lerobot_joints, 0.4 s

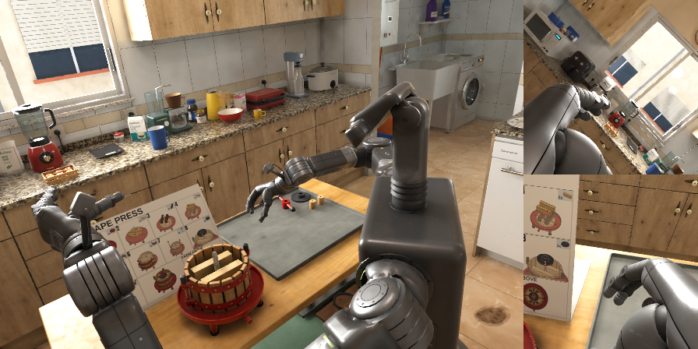R joints 71 76 -68 128 47 -66 107, 477 -289 1003, 32 43 -84, 79 -61 -1, 58, tips 15 8 124, 23 81 125, 6 81 125, -10 40 66, -21 39 60. L joints 59 41 -1 102 73 -59 77, 543 261 1353, 36 -93 2, -92 -36 -16, 96, tips 15 12 123, 21 -106 124, 4 -106 125, -13 -107 122, -28 -104 102. Torso joints 292. Base. Camera 13 671 1622, 37 -83 -41, -93 -36 -10
{"right_j1.pos": 70.8, "right_j2.pos": 76.4, "right_j3.pos": -68.4, "right_j4.pos": 127.5, "right_j5.pos": 46.9, "right_j6.pos": -65.6, "right_j7.pos": 106.6, "right_grip.pos": 60, "right_thumb_x.pos": 15.0, "right_thumb_y.pos": 8.0, "right_thumb_z.pos": 124.3, "right_index_x.pos": 23.4, "right_index_y.pos": 81.0, "right_index_z.pos": 125.4, "right_middle_x.pos": 6.0, "right_middle_y.pos": 80.8, "right_middle_z.pos": 125.3, "right_ring_x.pos": -9.9, "right_ring_y.pos": 40.2, "right_ring_z.pos": 66.1, "right_little_x.pos": -21.4, "right_little_y.pos": 38.7, "right_little_z.pos": 59.8, "left_j1.pos": 59.0, "left_j2.pos": 41.1, "left_j3.pos": -0.7, "left_j4.pos": 102.1, "left_j5.pos": 73.0, "left_j6.pos": -58.6, "left_j7.pos": 76.9, "left_grip.pos": 100, "left_thumb_x.pos": 15.0, "left_thumb_y.pos": 12.0, "left_thumb_z.pos": 123.1, "left_index_x.pos": 21.1, "left_index_y.pos": -105.6, "left_index_z.pos": 124.2, "left_middle_x.pos": 4.0, "left_middle_y.pos": -106.2, "left_middle_z.pos": 125.3, "left_ring_x.pos": -12.6, "left_ring_y.pos": -106.9, "left_ring_z.pos": 121.5, "left_little_x.pos": -28.1, "left_little_y.pos": -104.4, "left_little_z.pos": 102.2, "t1.pos": 292.2, "forward.pos": 0.0, "left.pos": 0.0, "turn_left.pos": 0.0}

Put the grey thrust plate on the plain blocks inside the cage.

{"right_j1.pos": 69.1, "right_j2.pos": 82.6, "right_j3.pos": -67.8, "right_j4.pos": 116.7, "right_j5.pos": 53.1, "right_j6.pos": -62.1, "right_j7.pos": 92.9, "right_grip.pos": 56, "right_thumb_x.pos": 15.0, "right_thumb_y.pos": 13.2, "right_thumb_z.pos": 124.4, "right_index_x.pos": 23.8, "right_index_y.pos": 79.1, "right_index_z.pos": 125.5, "right_middle_x.pos": 6.3, "right_middle_y.pos": 79.6, "right_middle_z.pos": 125.3, "right_ring_x.pos": -10.9, "right_ring_y.pos": 40.2, "right_ring_z.pos": 66.1, "right_little_x.pos": -21.4, "right_little_y.pos": 39.7, "right_little_z.pos": 59.8, "left_j1.pos": 59.0, "left_j2.pos": 41.1, "left_j3.pos": -0.7, "left_j4.pos": 102.1, "left_j5.pos": 72.9, "left_j6.pos": -58.6, "left_j7.pos": 76.9, "left_grip.pos": 100, "left_thumb_x.pos": 15.0, "left_thumb_y.pos": 11.9, "left_thumb_z.pos": 123.1, "left_index_x.pos": 21.1, "left_index_y.pos": -105.6, "left_index_z.pos": 124.2, "left_middle_x.pos": 4.0, "left_middle_y.pos": -106.2, "left_middle_z.pos": 125.3, "left_ring_x.pos": -12.6, "left_ring_y.pos": -106.9, "left_ring_z.pos": 121.5, "left_little_x.pos": -28.2, "left_little_y.pos": -104.4, "left_little_z.pos": 102.2, "t1.pos": 292.2, "forward.pos": 0.0, "left.pos": 0.0, "turn_left.pos": 0.0}
